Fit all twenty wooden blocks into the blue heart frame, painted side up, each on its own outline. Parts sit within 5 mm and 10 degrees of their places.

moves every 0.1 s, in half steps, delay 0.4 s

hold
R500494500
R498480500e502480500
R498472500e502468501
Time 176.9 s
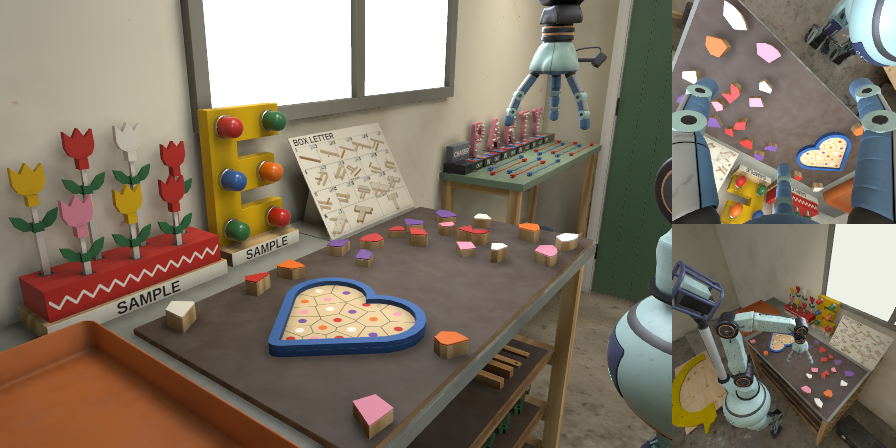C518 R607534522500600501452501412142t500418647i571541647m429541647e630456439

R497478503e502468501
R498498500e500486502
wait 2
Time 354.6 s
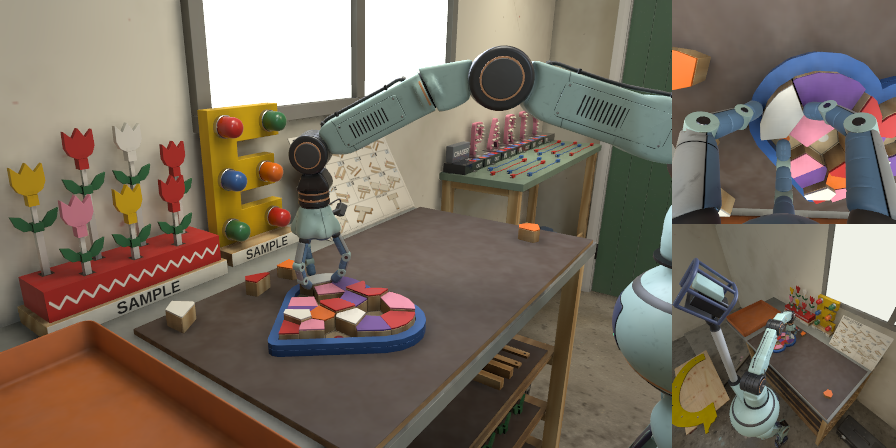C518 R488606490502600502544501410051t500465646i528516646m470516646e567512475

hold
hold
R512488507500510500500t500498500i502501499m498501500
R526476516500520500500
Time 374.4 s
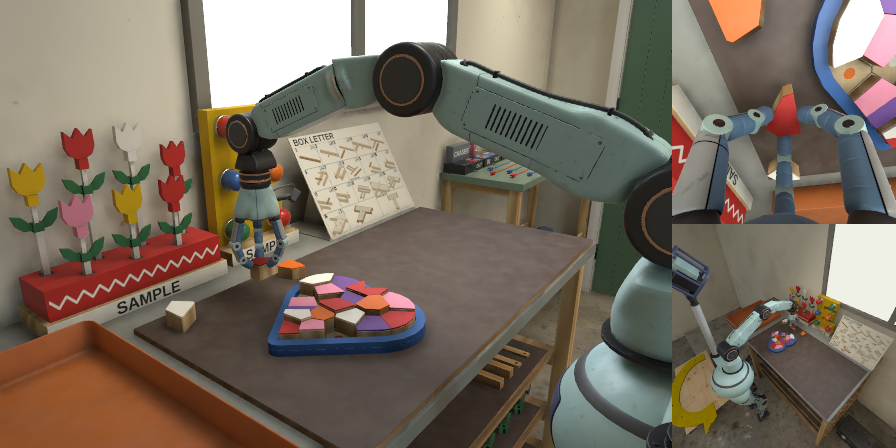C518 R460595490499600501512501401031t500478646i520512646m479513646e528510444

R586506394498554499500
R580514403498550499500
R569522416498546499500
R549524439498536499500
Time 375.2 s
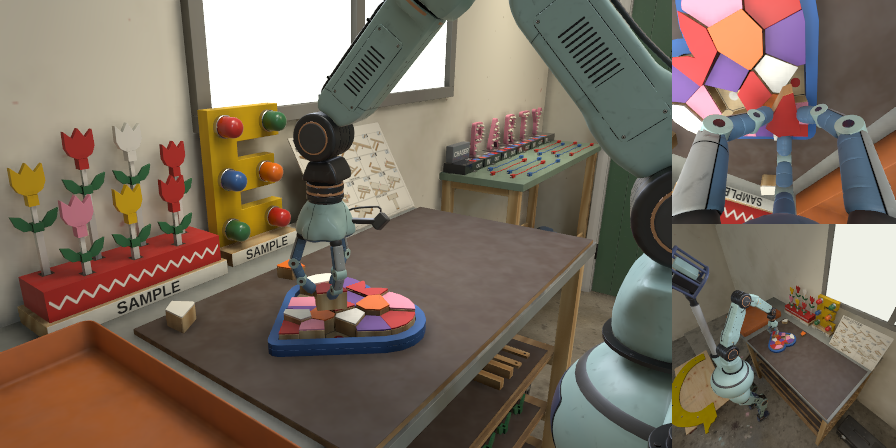C518 R494593448499600501441500419031t500478646i520513646m479513646e550470421

hold
hold
R499504502
R499510506500498500500
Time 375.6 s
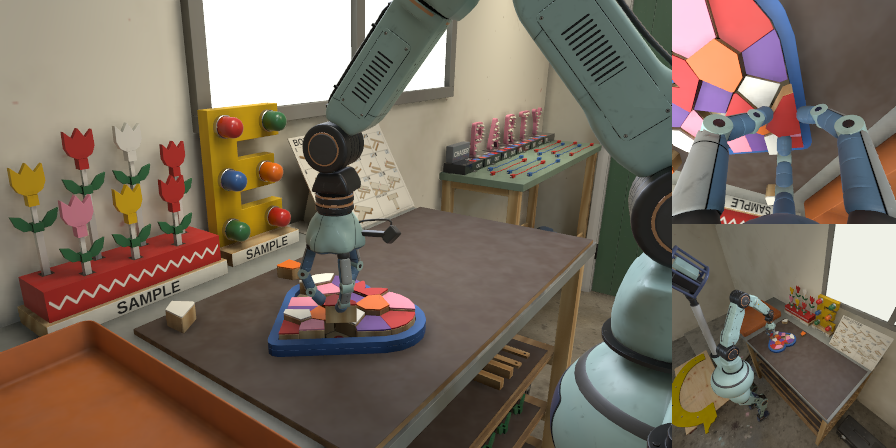C518 R497596444499600501435500424031t500478646i520512646m479513646e550469419

R499514506
R499516502
R500518500
R500524500
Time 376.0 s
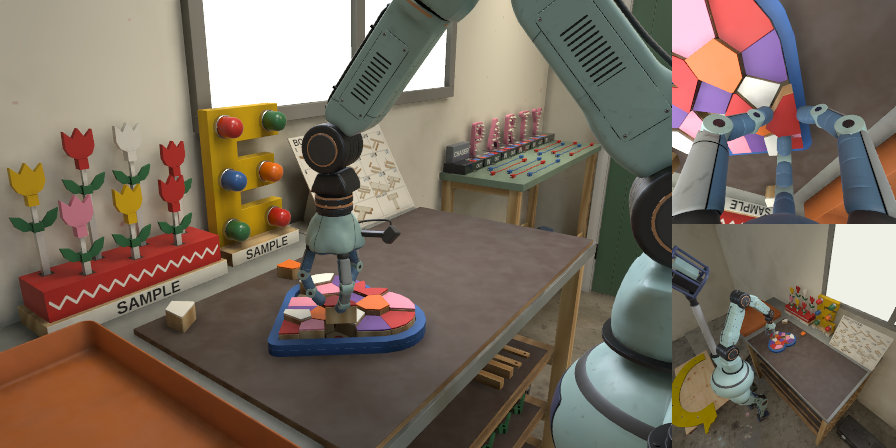C518 R497596445500600500435500424031t500478646i520512646m479513646e550469420

R500524500
R500522500
R500514500
hold
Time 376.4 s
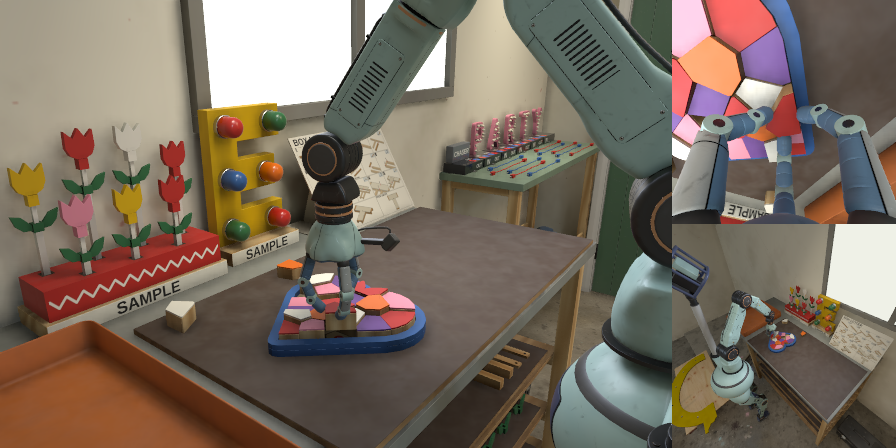C518 R497600445500600500436500423031t500478646i520512646m479513646e548471421

hold
Rt500504498i495495497m506495497
Rt500502499i497498499m503498499
Rt500501500i500501500m500501500
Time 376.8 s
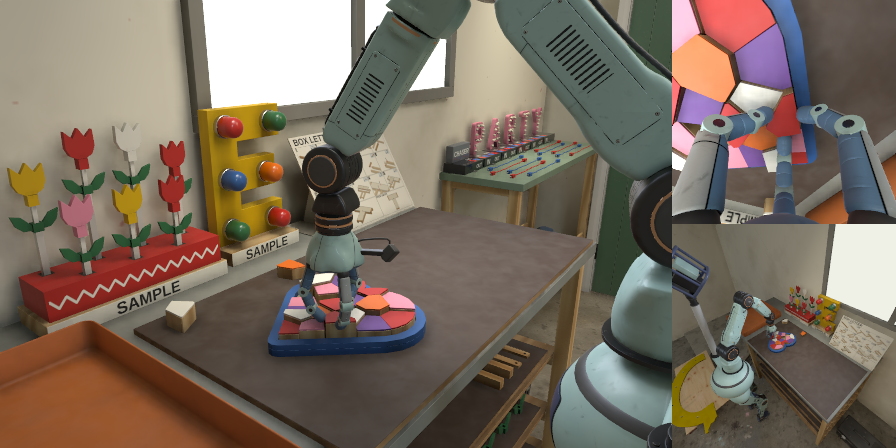C518 R497604445500600500436500423031t500478646i520513646m479513646e546473422

Rt500498500i502502500m498502500
Rt500496500i504502500m496502500
Rt500493500i505502500m495502500
Rt500495500i503501500m497501500
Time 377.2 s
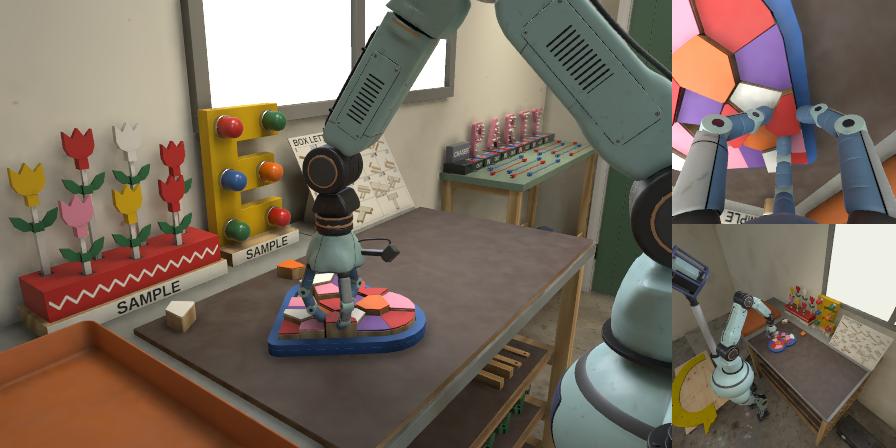C518 R497604445500600500436500423031t500477647i520512646m479512646e546473422

Rm499500500
Rt500498500i501500500
R500490498500504500500t500494500i505503500m495503500
R500474498500512502500
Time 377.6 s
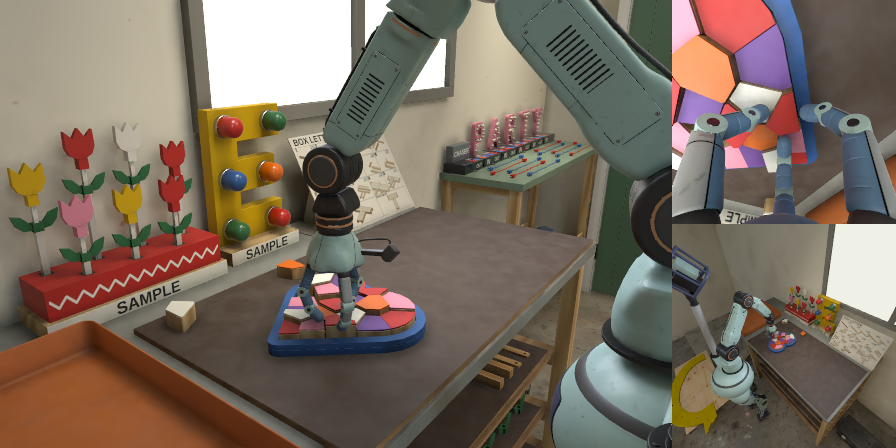C518 R497604445500600500436500423041t500472647i524515646m475515646e546473422

R475464506503524503500i504502500m496502500
R439460518503534503500
R408470528501542504500
R390482532499544506500
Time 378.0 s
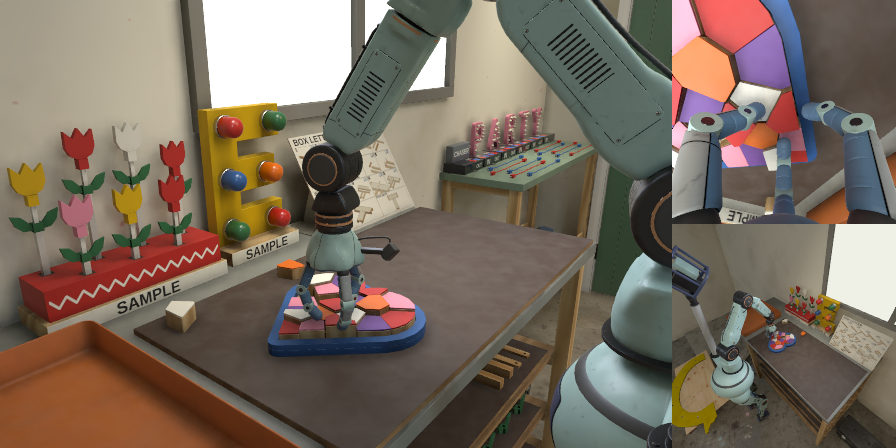C518 R497602445500600500434500425049t500467647i527516646m472516646e546473422

R383492534500544508500
R382498532500544508500
R382504532500542508500
R383508534500544508500
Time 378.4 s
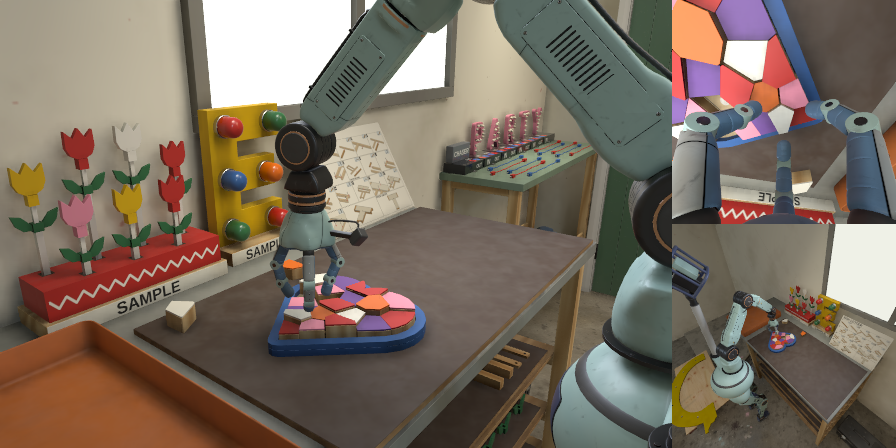C518 R482595449497600502416498445054t500465647i530517646m470517646e545474421

R383512534500544508500
R384516533500542508500
R396522528500542508500
R415526524498538509500
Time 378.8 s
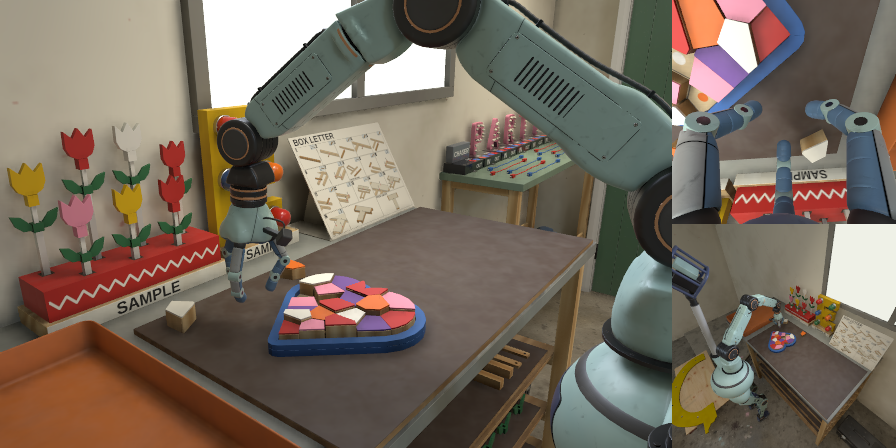C518 R456595456493600503403494475054t500465647i530517646m469517646e532487425

R439524518500530508500
R463520511499518506500
R482512504499510504500
R493506504500504502500
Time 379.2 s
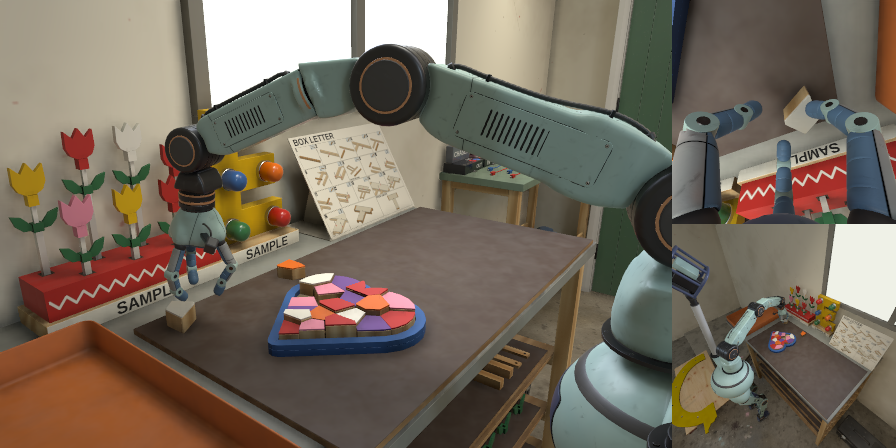C518 R433598463490599505401489507054t500465647i530517646m469517646e519511428

hold
R500500500
hold
hold
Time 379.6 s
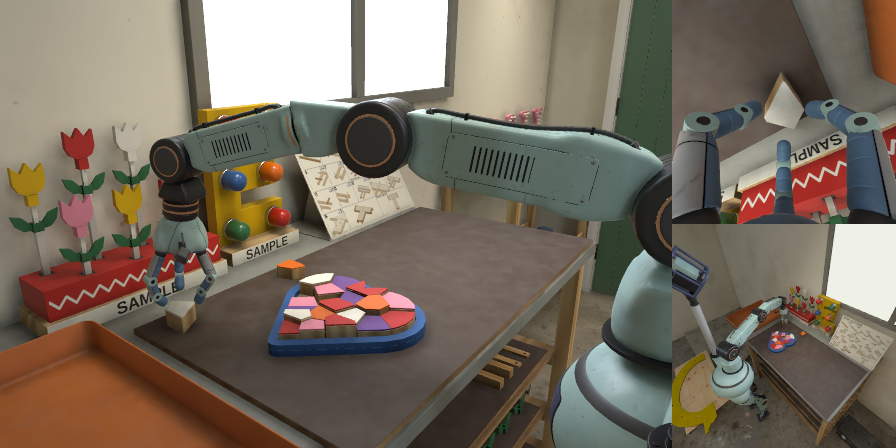C518 R426602465487599505403486520054t500465647i530517646m469517646e514528429

R498502500
R494506501
R493514504
R495520503
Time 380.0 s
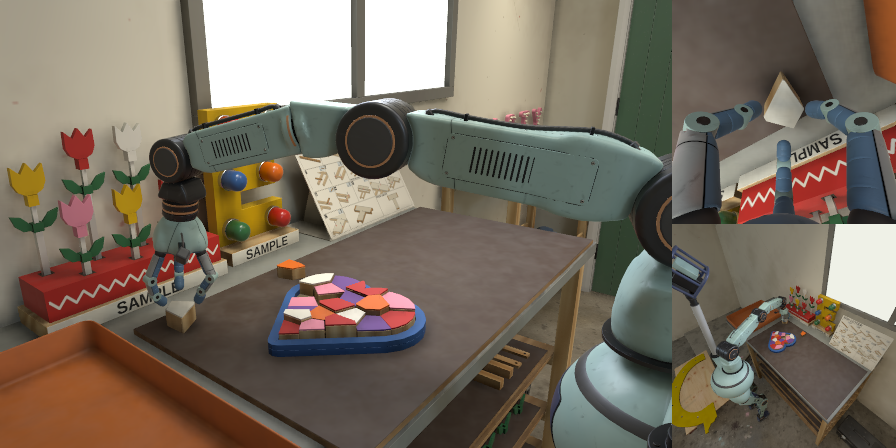C518 R426602465487599506403486520054t500465647i530517646m469517646e514528429

R496522501
R498520500
R500518500
R500512500
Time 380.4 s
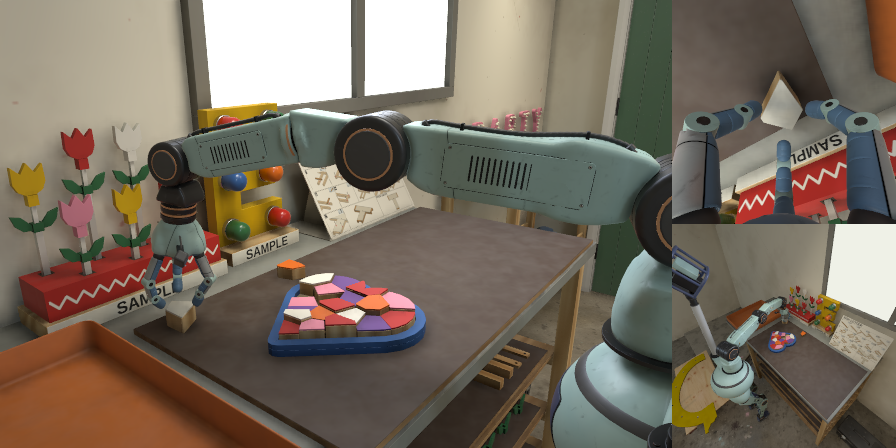C518 R425604465487599506403486520054t500465647i530517646m469517646e513533429

R500508500
hold
hold
Rt500505500i496498500m504498500
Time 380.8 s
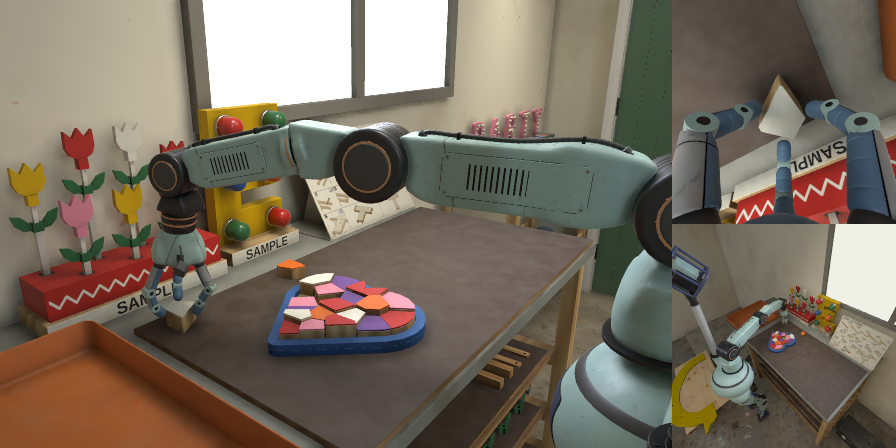C518 R425608465487599506403486520054t500465647i530517646m469517646e513537429

hold
Rt500505500i496498500m504498500
Rt500505500i496497500m504498500
Rt500505500i496497500m504498500
Rt500501500i499499500m501500500
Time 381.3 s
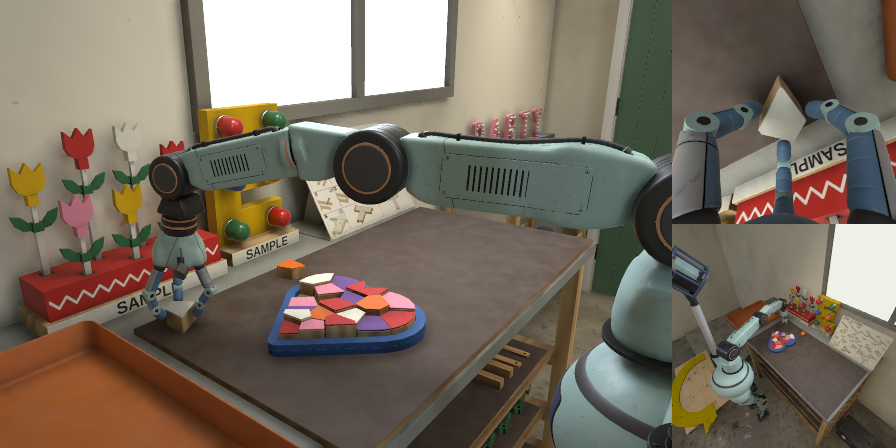C518 R425608465487599506403486520052t500466647i529517646m470517646e513537429

Rt500504498i495497498m504497498
Rt500506497i492495496m507496497
Rt500506498i492495497
hold
Ri493496498
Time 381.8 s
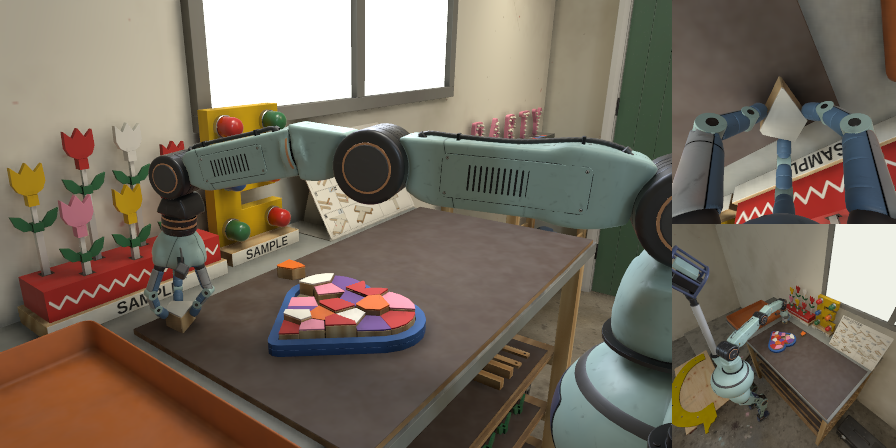C518 R425608465487599506403486520044t500471647i526516647m474515647e513537429

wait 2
R500490500
R500476500500498500500
R509456502500488498500
R523442503499476496500
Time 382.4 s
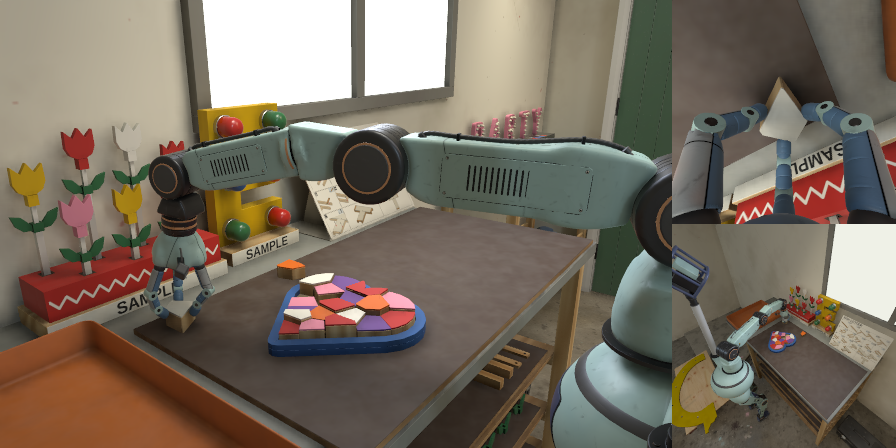C518 R425608465487599506403486520042t500472646i525515646m475514646e513537429

R548440505501458494500
R571448506501440494500
R586460507498434492500
R592472507498432492500
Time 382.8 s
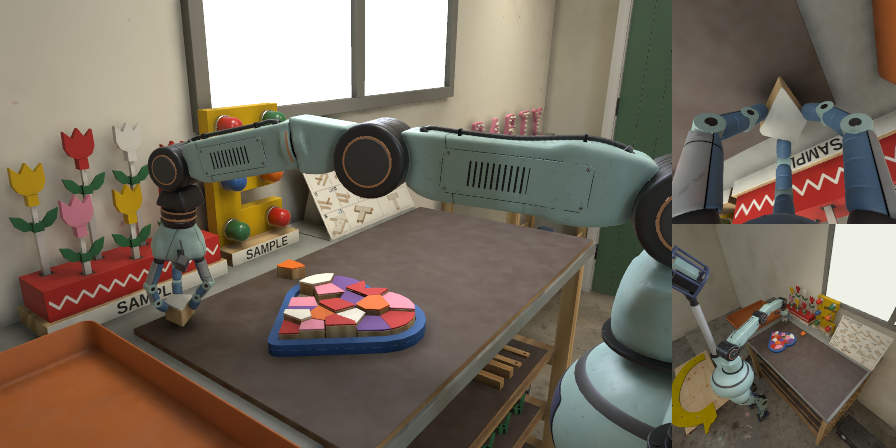C518 R425604466487599505402487516042t500472647i525515646m475514646e513534430

R594482509498432492500
R594488509496434493500
R594494509494432493500
R594498509495432495500
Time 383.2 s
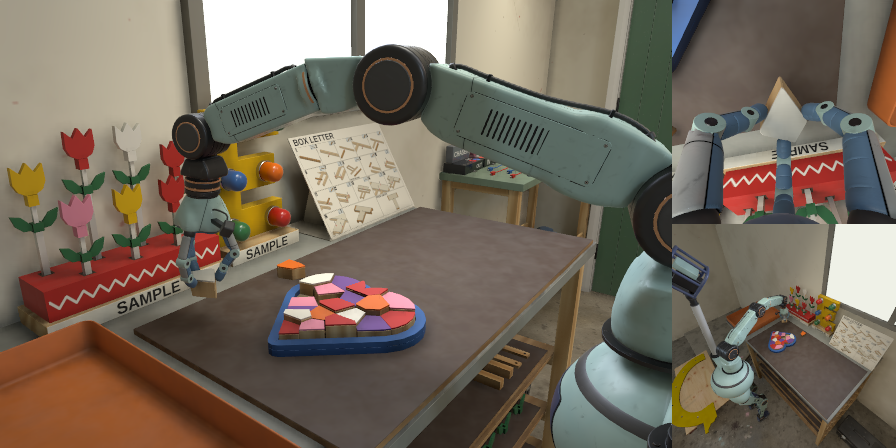C518 R439592467490600501403491477042t500472647i525515646m475514646e522508431

R594504509493432496500
R593508509493432497500
R586512509493432497500
R578514509492432500500
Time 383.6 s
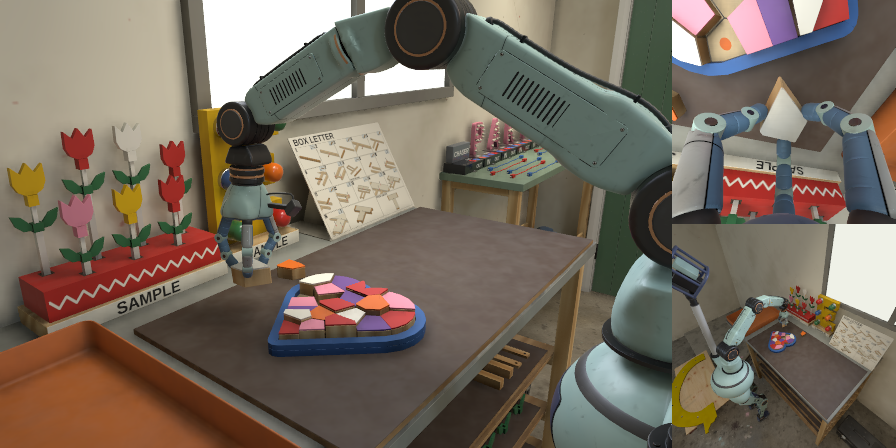C518 R460590469495600496427494432042t500472647i525515646m475514646e532492433

R561518506492438500500
R546518506492446500500
R530516503494460499500
R516510500496476501500
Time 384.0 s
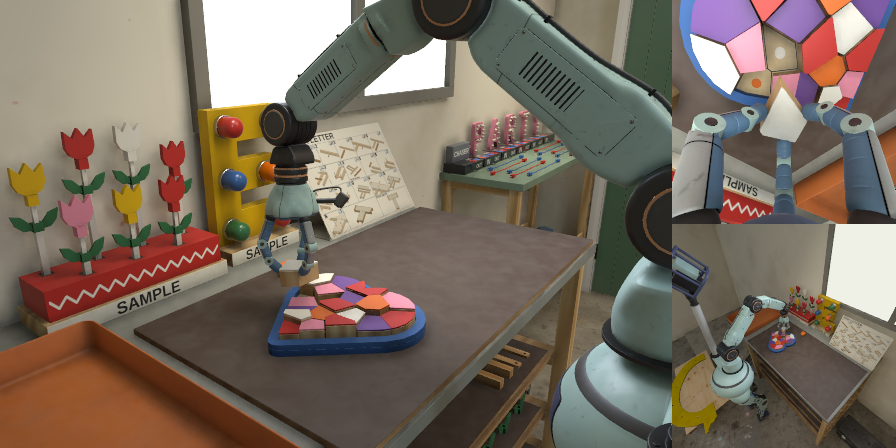C518 R480591470501600490469491405042t500472647i525515646m475514646e541484435

R506506501498490500500i493495497m506498498
hold
R500500500
hold
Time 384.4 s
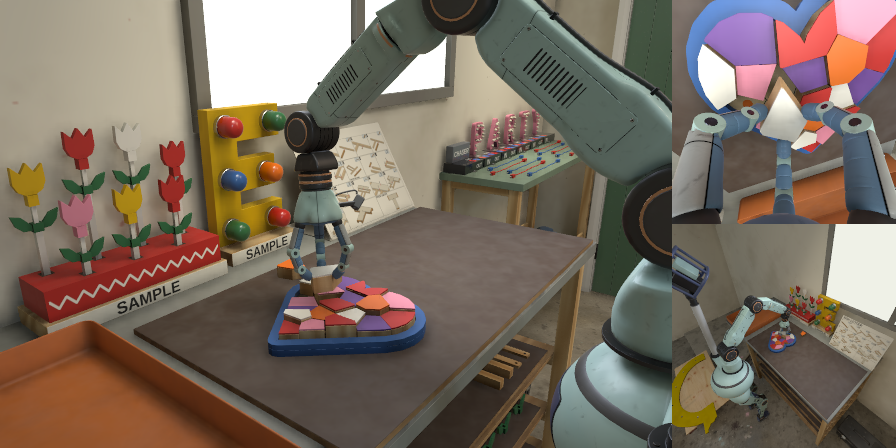C518 R491595472505599486508485401042t500472647i525515646m475514646e544483437

hold
R502502500
R502504500
R502508500
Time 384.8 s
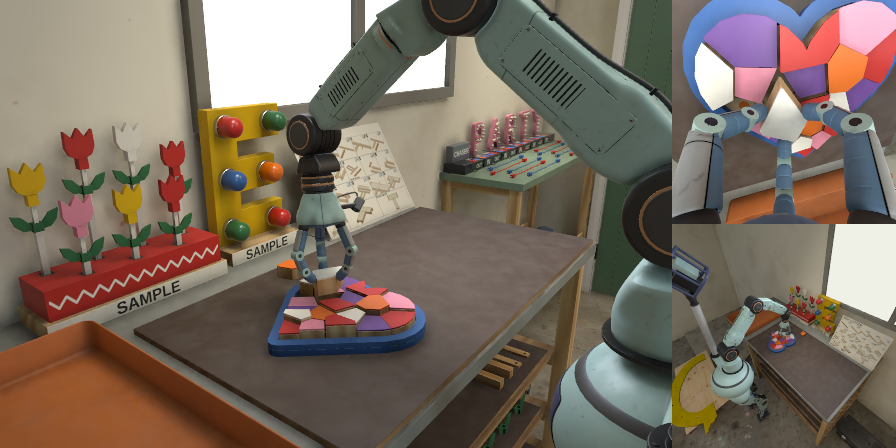C518 R492596472505599485513484402042t500472647i526515646m475515646e544483438

R502514500
R500522500
R500530500
R500530500
R500524500
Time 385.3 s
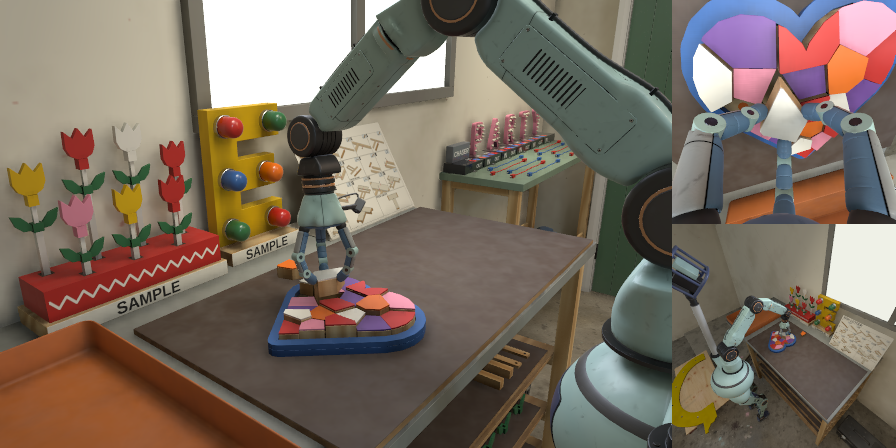C518 R492597471505599485513485402042t500472647i526515646m475515646e544484438

R500514500
hold
hold
Rt500504499i494497499m504498499
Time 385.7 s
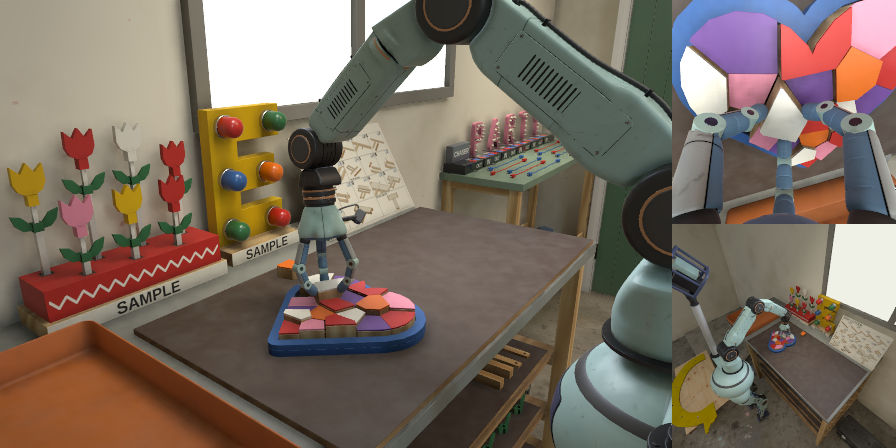C518 R492602471506599485512484402042t500472647i526515646m475515646e542486439

Rt500501500i498499500m501499500
Rt500499500i501500500m499501500
Rt500497500i503501500m497502500
Rt500496500i503502500
Rt500497500
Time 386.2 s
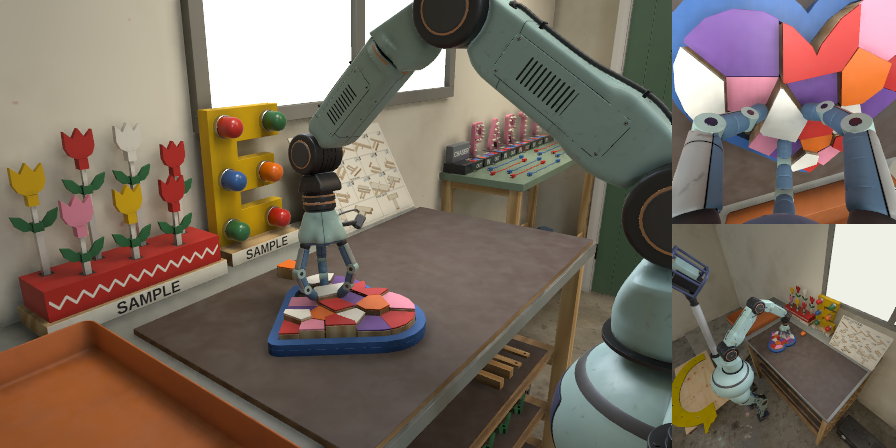C518 R492604471505599485512484402042t500472647i526515646m475515646e541487440

Ri500500499
hold
hold
R505502497
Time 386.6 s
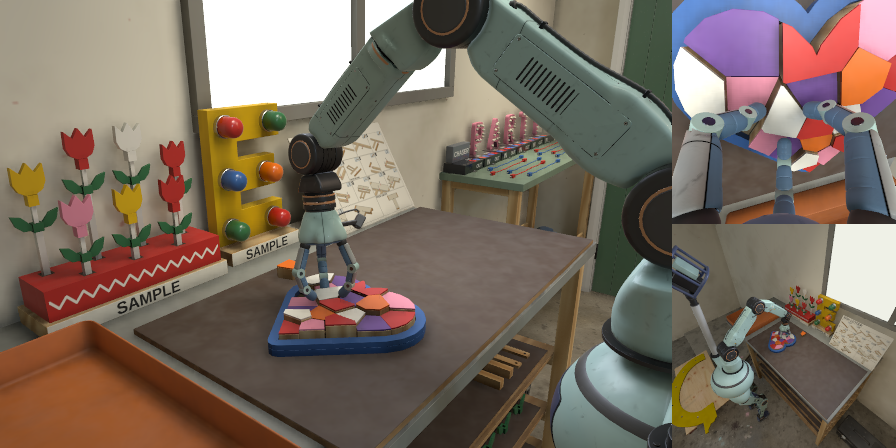C518 R492604471505599485512485402048t500469647i528516647m473516646e541487440

R509502496
R509500496
R507500496
hold
R502498500
R500490500
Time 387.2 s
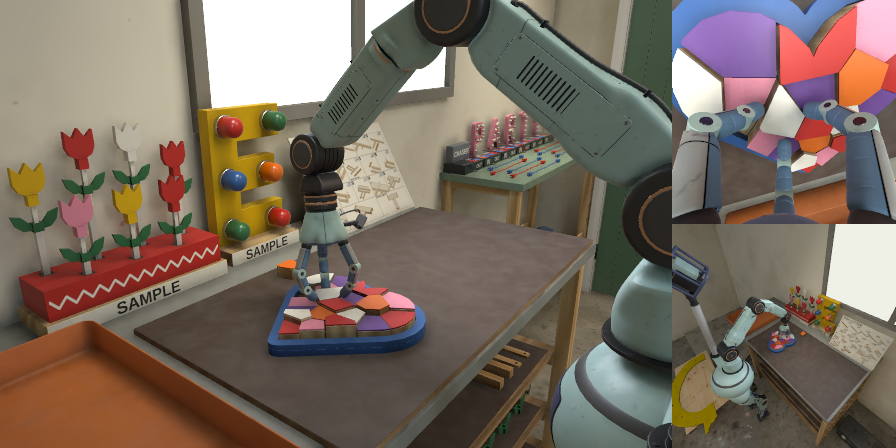C518 R493604471505599485513485402049t500467647i528516646m472517646e542486439

R500484500
R500484500
R500486500t500499500i501501501
Rm499500500
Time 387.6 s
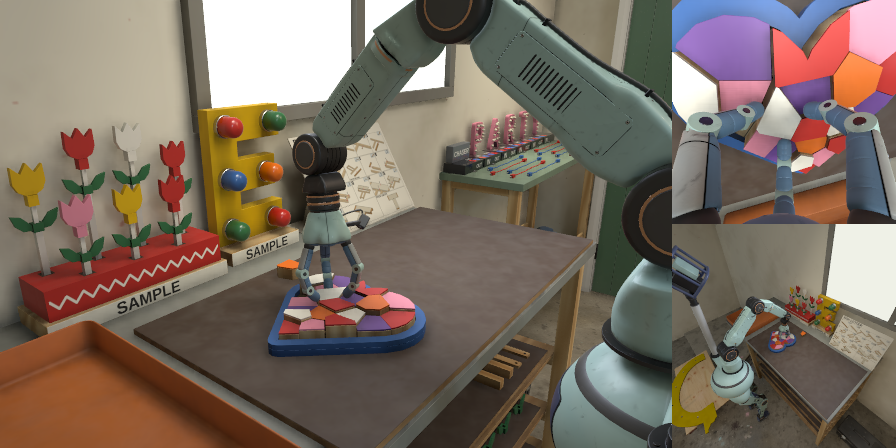C518 R494604470505599485513485402050t500467647i528516646m472517646e542486439

hold
hold
R500496500501512498500
R500492500503526497500
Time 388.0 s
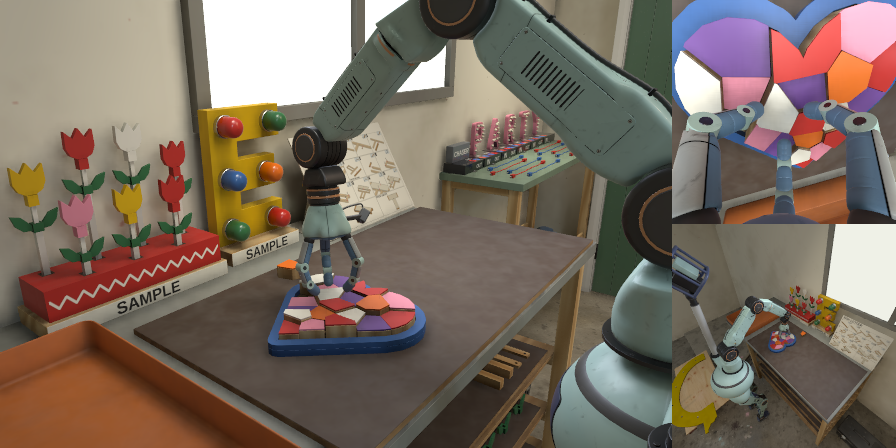C518 R494601470505599485512485402050t500467647i529516646m472517646e543484438

R499488502505542495500
R496486507506558492500
R491486516506566492500
R487488526506566492500
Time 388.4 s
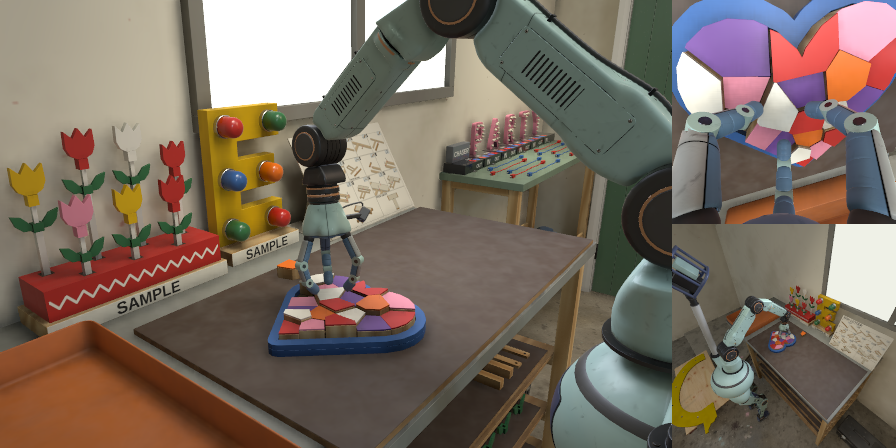C518 R494600470506599485509485402052t500466647i529517647m471517646e544484438

R485492534504566493500
R482494539504566493500
R481496541507566494500
R479496544507566494500
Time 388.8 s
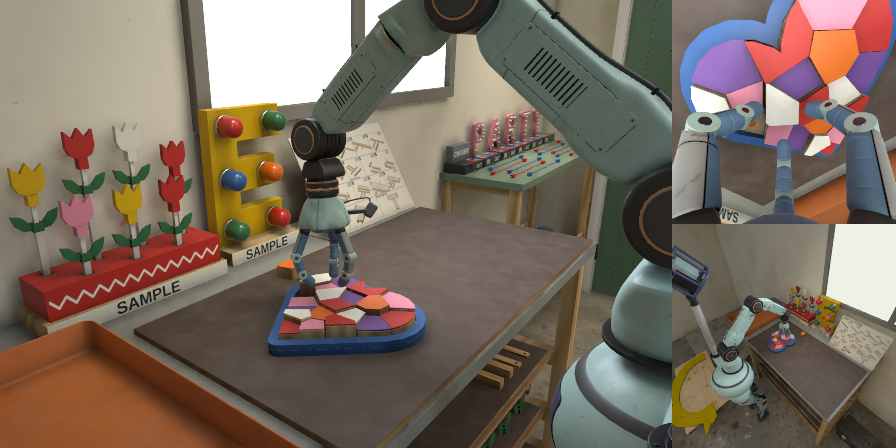C518 R493597472505599488469489405052t500466647i529517647m471517646e544483437

R480498546507566494500
R480500546505568495500
R480502546505566495500
R478504546505566495500
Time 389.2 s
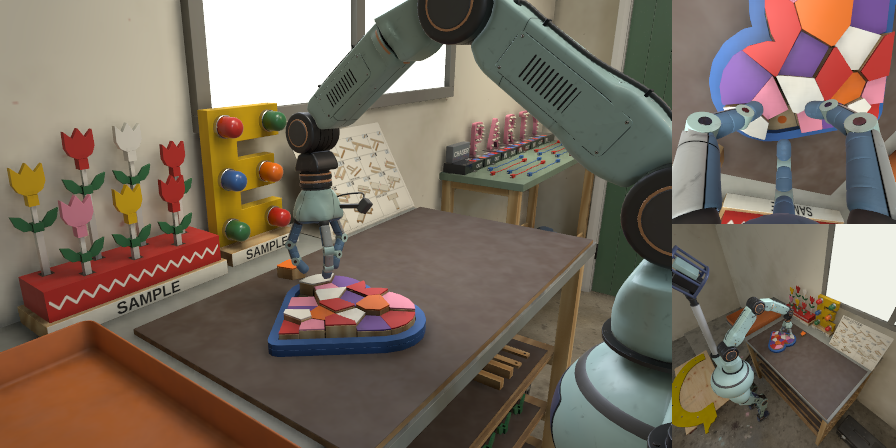C518 R489596480504599489427495431052t500466647i529517647m471517646e543486441

R478504546505568497500
R480506546505568497500
R480508546505566497500
R480510546505566497500
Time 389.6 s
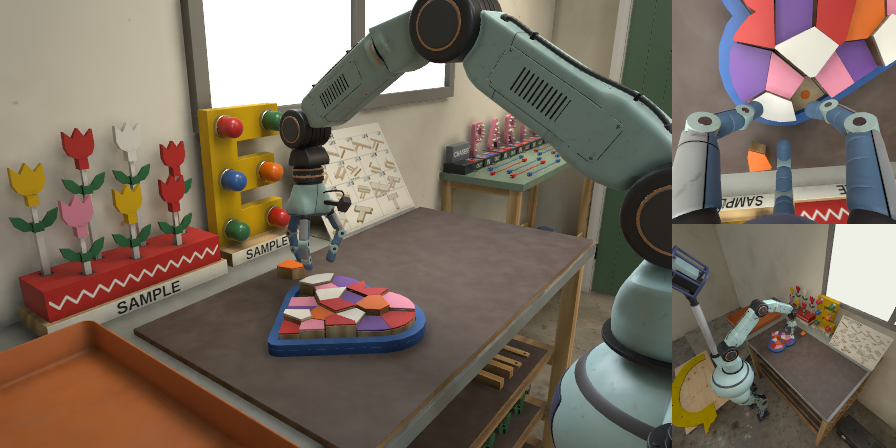C518 R485596490503600491403501475052t500466647i529517647m471517646e541493445

R479510544506566499500
R481510541506568499500
R482512539506568499500
R483514535504566499500
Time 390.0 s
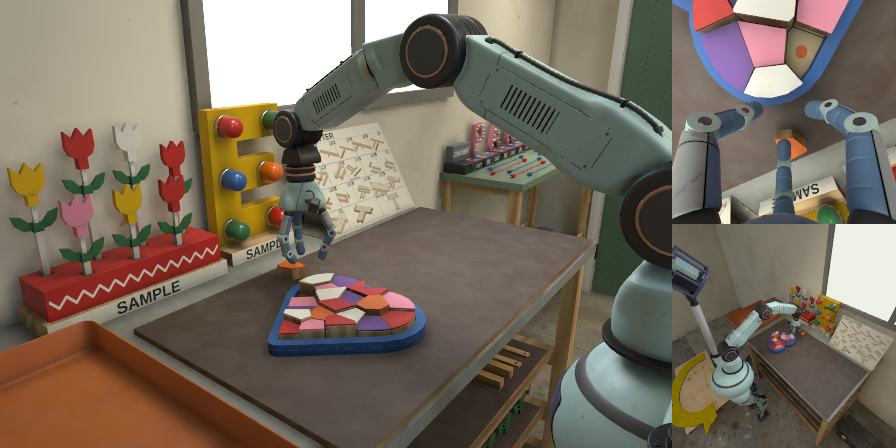C518 R480597501502600493403504525052t500466647i529517647m471517646e538502450

R486514530504566499500
R487514526504568499500
R490514521504566499500
R491514516504566501500
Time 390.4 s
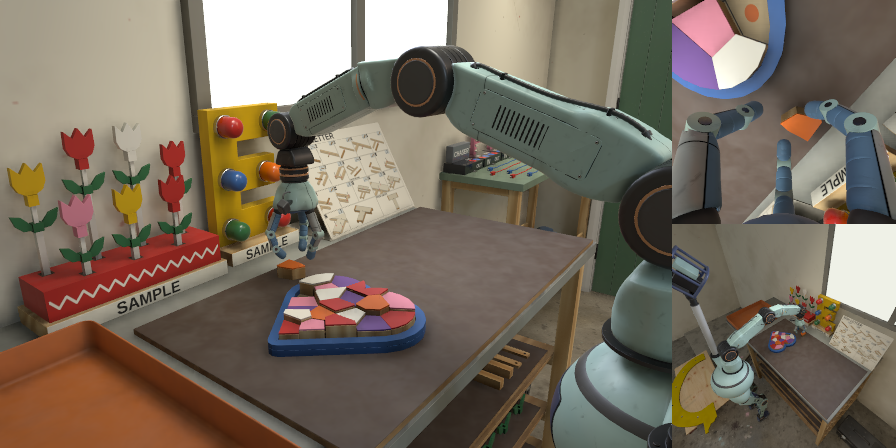C518 R476599510501600496428503569052t500466647i529517647m471517646e536513454

R495512514504562501500
R496510509504554501500
R497506507502538501500
R497502503502522500500
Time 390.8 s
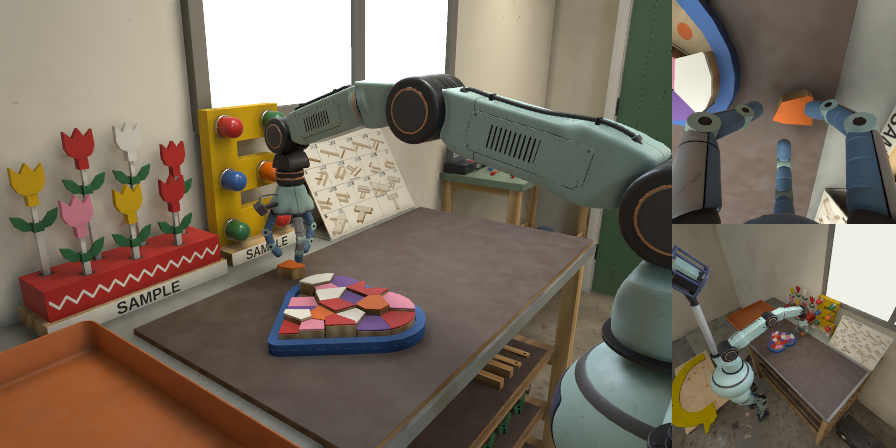C518 R474602515501600498470502595052t500466647i529517647m471517646e534523457

R499502502500512500500
hold
hold
hold
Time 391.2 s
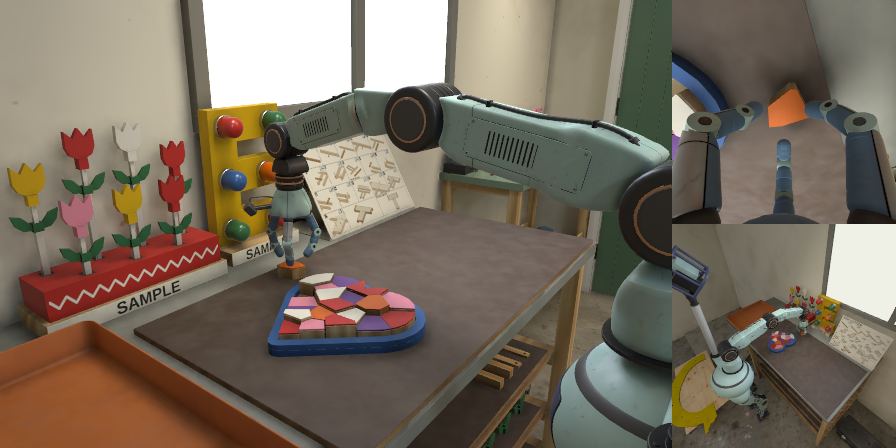C518 R473604518499600501508500600052t500466647i529517647m471517646e534525458

R498502500
R494506501500498500500
R494512501
R496516501
